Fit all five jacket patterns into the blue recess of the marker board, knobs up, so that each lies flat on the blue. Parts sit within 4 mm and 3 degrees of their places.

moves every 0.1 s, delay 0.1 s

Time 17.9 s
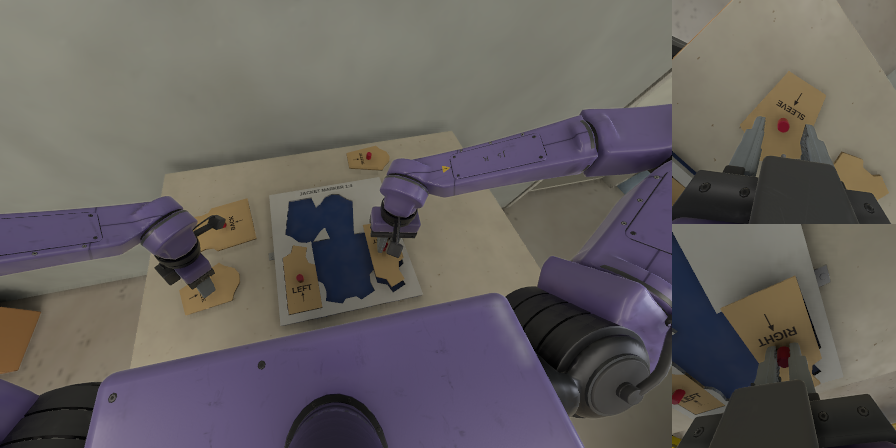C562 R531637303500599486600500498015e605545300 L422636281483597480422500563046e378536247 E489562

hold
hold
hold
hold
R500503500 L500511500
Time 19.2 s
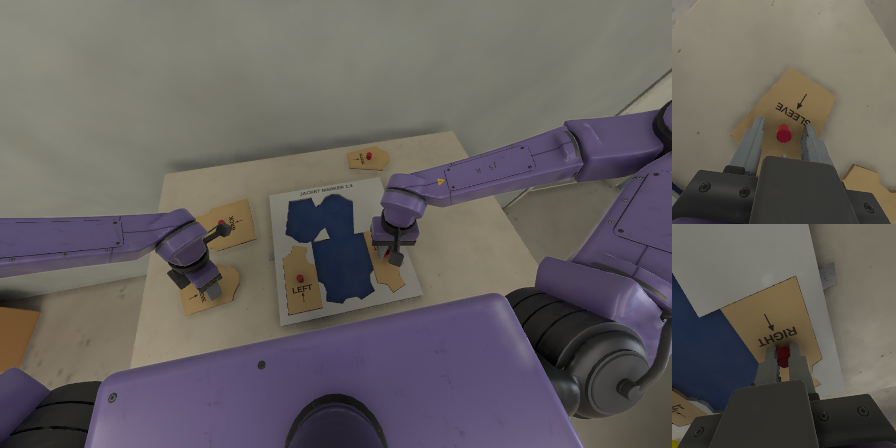C562 R532643302500599486600500501015e605548302 L422644281483596480422500563046e379539253 E489562

hold
R500500500500500500530 L500500500500500500460
L500500500500500500460
L500500500500500500460
L500500500500500500484
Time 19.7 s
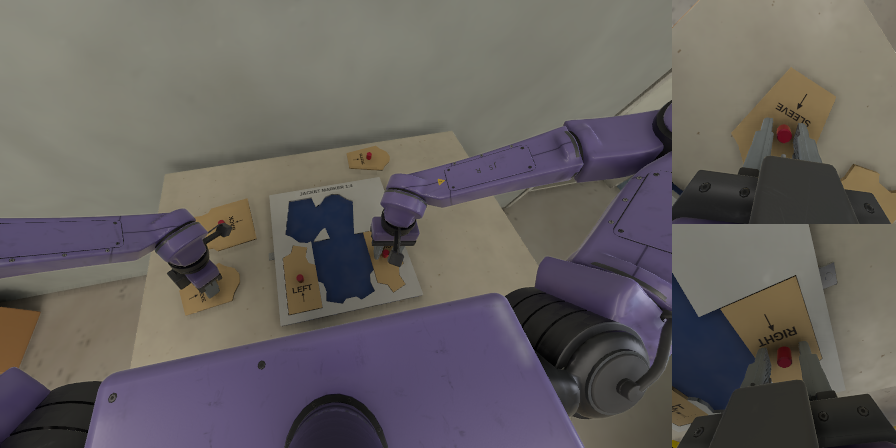C562 R532643302500599486600500501045e605548302 L422644281483597480422500563016e379539252 E489562

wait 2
R500494500 L500493500
R500483500 L500482500
R499474506500502500500 L502472504500503500500
R498471515501506500500 L507467511500509500500
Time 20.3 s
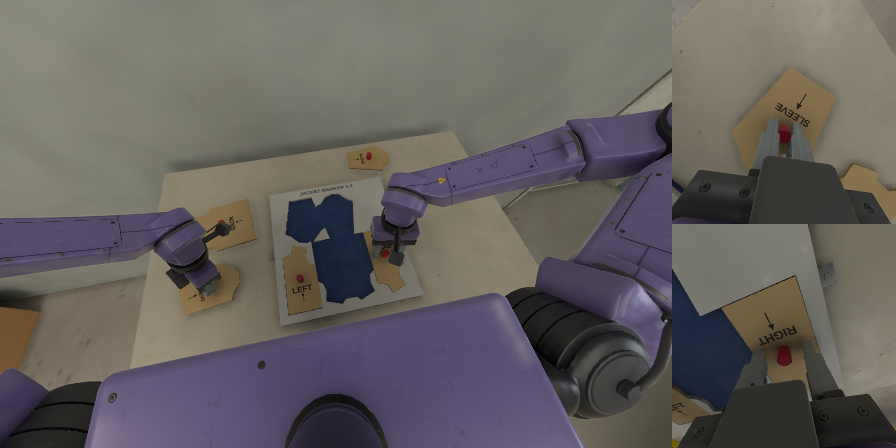C562 R532641302500599486600500501045e605547301 L422643281483597480422500563015e379538251 E489562

R497476530501512500500 L514469521500518500500
R497482545502518500500 L522476532500528500500
R497489559502523500500 L531485538500536500500
R498494567503527499500 L540493538500542500500
